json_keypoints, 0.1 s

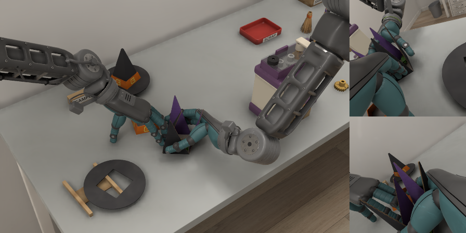R 62 20 40, 38 83 -41, 91 -42 0, 81, tips 15 -1 125, 21 95 126, 4 95 125, -13 95 121. L 97 91 19, -3 -4 -100, 50 86 -6, 96, tips 16 12 123, 21 -105 124, 4 -106 125, -13 -107 121. Base. Camera -629 335 826, 65 -31 -69, -43 -90 0
{"right": {"points": [16.4, -79.4, 89.3, 16.0, 41.2, 39.9, 108.0, -1.2, 39.6], "thumb": [14.9, -1.4, 124.6], "index": [21.1, 94.8, 125.8], "middle": [4.0, 94.9, 125.2], "ring": [-12.9, 95.5, 121.2]}, "left": {"points": [101.3, 96.4, 138.5, 126.7, 141.0, 15.5, 68.2, 41.1, 21.8], "thumb": [15.5, 12.1, 122.8], "index": [20.8, -105.5, 124.3], "middle": [3.8, -106.5, 125.4], "ring": [-12.8, -106.7, 121.5]}, "base": [0.0, 0.0, 0.000]}

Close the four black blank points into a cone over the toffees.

{"right": {"points": [26.4, -76.1, 89.1, 14.9, 43.8, 39.8, 110.2, 10.2, 39.4], "thumb": [15.0, -0.8, 124.6], "index": [21.1, 94.2, 125.8], "middle": [4.0, 94.6, 125.2], "ring": [-13.0, 95.2, 121.2]}, "left": {"points": [101.4, 96.5, 138.7, 126.6, 141.1, 15.6, 68.2, 41.1, 22.1], "index": [20.1, -105.0, 123.9], "middle": [3.6, -106.6, 125.4]}, "base": [0.0, -0.1, 0.000]}
